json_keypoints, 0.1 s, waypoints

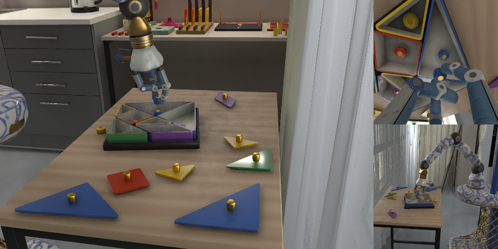R 537 215 76, 11 10 -99, 75 65 14, 27, tips 0 26 109, 17 9 147, -17 9 147. Base. Camera 830 -704 409, -20 90 -40, 98 20 -3
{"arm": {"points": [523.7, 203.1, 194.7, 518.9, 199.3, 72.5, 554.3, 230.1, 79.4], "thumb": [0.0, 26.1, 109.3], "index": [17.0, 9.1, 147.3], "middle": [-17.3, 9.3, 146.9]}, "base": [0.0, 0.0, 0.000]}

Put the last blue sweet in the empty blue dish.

{"arm": {"points": [583.7, 175.0, 190.4, 585.0, 175.3, 69.3, 614.5, 190.7, 74.3], "thumb": [0.0, 26.0, 109.2], "index": [9.2, 8.2, 144.4], "middle": [-8.5, 8.4, 144.0]}, "base": [-0.1, -0.4, 0.000]}
